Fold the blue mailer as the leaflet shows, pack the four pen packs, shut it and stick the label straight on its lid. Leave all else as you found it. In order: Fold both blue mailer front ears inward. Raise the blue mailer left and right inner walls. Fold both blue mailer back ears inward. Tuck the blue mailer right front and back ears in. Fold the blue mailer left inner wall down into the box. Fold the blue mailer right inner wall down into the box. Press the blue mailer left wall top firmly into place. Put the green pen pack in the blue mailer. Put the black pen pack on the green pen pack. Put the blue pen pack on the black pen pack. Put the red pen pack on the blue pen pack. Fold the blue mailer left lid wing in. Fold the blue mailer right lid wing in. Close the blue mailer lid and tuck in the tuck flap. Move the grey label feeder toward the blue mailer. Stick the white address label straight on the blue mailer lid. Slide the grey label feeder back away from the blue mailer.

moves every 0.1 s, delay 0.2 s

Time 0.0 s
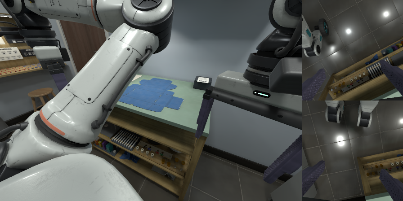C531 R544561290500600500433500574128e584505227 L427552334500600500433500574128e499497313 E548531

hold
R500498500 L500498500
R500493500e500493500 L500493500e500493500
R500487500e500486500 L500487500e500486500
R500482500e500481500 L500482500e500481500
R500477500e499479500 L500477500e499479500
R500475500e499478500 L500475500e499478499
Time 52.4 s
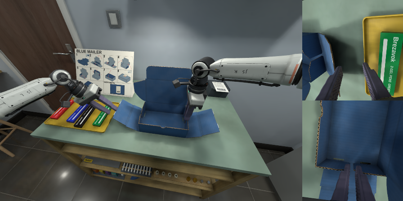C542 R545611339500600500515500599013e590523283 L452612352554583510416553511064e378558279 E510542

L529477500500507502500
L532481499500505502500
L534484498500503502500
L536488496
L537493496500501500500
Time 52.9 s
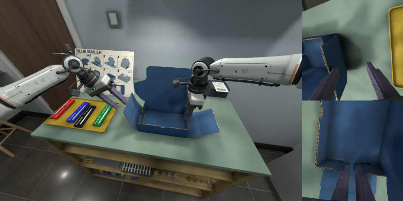C542 R545611339500600500515500599013e590523283 L467601351551586506415550519064e386557290 E510542

L537501497501501500500
L537509497503500500500
L534517497503500501500
L529522497501499504500
L523524498503498508500e518501512
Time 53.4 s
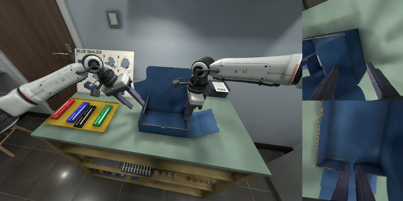C542 R545611339500600500515500599013e590523283 L488603348550586509414547521064e395560297 E510542

L517524500508498510500
L508524503515497512500
L499524505521495514500
L492522507526493513500
L489520507528492511470
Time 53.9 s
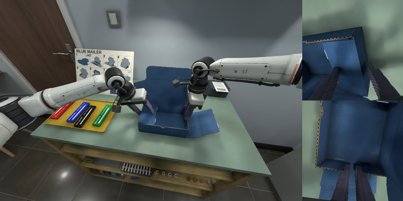C542 R545611339500600500515500599013e590523283 L493615348528589536405521523064e402561301 E510542

L488517508527491509500
L490514508524491508460
L493508506515494505460
L496503504505498503471
R501513500
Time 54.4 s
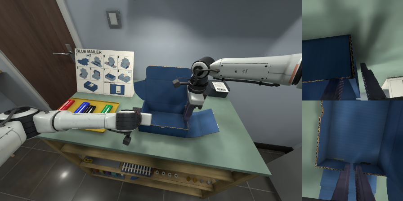C542 R544611339500600501515499599013e590523283 L489621350512569571401502515025e406570299 E510542

hold
hold
hold
R501501498 L500505503499499500497
R500489496499499501487
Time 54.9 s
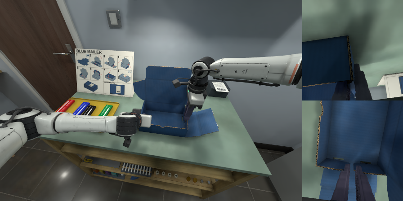C542 R545611339500600501515499599013e590523283 L488620350511569572401500515009e406570299 E510542

R499477492
R494469489501497500500
R475477494503479499500
R455487502506458499500e479493508
R446492506508450499500e474496510
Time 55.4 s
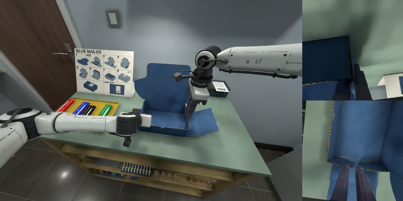C542 R540600335500600503501497600000e591517280 L488620350511569572401500515009e406570299 E510542

R445493508509449499500
R447497512508449499500
R448502517508450500500
R452508524508450500500
R456514530508453500500
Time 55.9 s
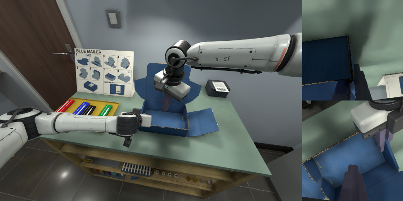C542 R507597342491598516413484547000e576519287 L488620350511569572401500515009e406570299 E510542

R458518533506471500500
R463519533503490500500
R478518521 L499506501
R493518508 L500507501
R501518503 L500510501
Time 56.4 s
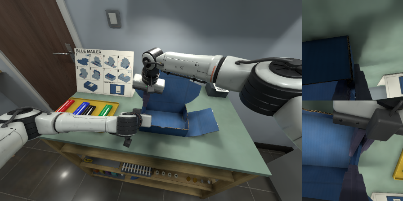C542 R490606355485597517402483511000e553533291 L488620350511569572401500515009e406570299 E510542

R501520502 L500513501
R502527501 L500515501
R501531501 L500517501
R501532501 L500519501
R500504504499500500510 L500504504499500500500
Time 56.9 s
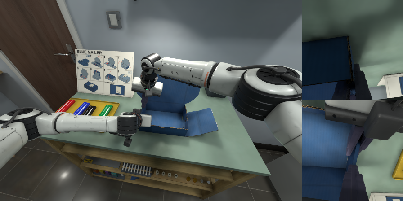C542 R489608357484597520402481511000e553535293 L488621352511568572401500514009e406570300 E510542

R500504504499500500505 L500504504499500500506
hold
R500504500
hold
hold
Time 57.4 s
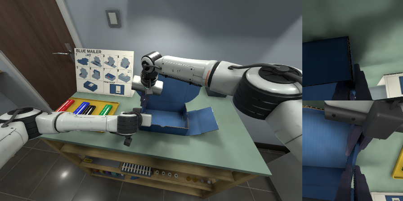C542 R489608356483597519402481511007e553534291 L488620351510568572401500514009e406570299 E510542

R501496498499501499500
R501490497499501498500
R500491498
hold
R501499501
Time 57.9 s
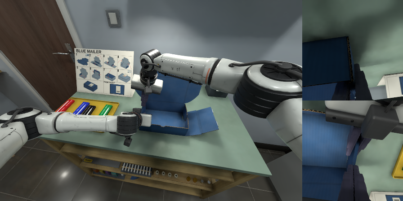C542 R489604355485597518402483512000e553532291 L488621351511568572401500514009e406570299 E510542

hold
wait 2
R500500500
R499500499
hold
R500500500
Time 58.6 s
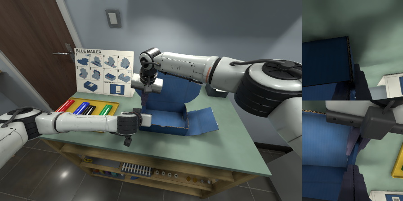C542 R489604355485597518402483512000e553532291 L488621351511569572401500514009e406570299 E510542

hold
hold
R501507504499499499500 L499505502499500500490
R505510506499498500500 L499507504498499500500
R523500499500499502500
R543485489501501504500
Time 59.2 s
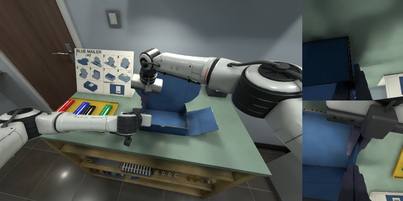C542 R492606356485597517402483510000e553533291 L488621352511569572401501514009e406570299 E510542

R555477483500502505500
R558477482500502506500
R559480483500501506500 L499507502
R561482483500501505540e562492470
R563486485499502505540e556498467
